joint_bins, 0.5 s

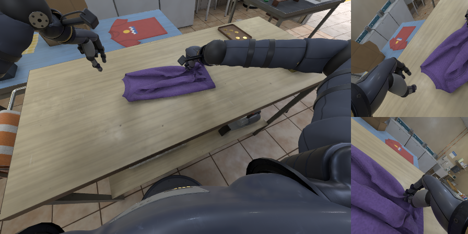R joints 93 55 -102 113 37 -56 75, 607 -213 897, 27 2 -96, 96 6 27, 0, tips 16 39 125, 25 50 126, 7 49 126, -10 43 56, -22 42 51. L joints 82 39 -62 104 63 -87 43, 579 131 1002, 0 0 -100, -96 27 0, 18, tips 15 -24 125, 15 -70 126, 7 -44 75, -10 -40 66, -22 -39 60. Torso joints 599. Base. Head -15 58. Camera 117 -18 1296, 51 -14 -85, -26 -97 0

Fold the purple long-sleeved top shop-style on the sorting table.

111 130 133 140 88 111 170 1 128 128 128 128 128 128 128 128 128 128 128 128 128 128 128 128 128 128 128 128 128 128 48 128 128 128 128 128 128 128 128 128 128 128 128 128 128 128 128 128 128 128 128 128
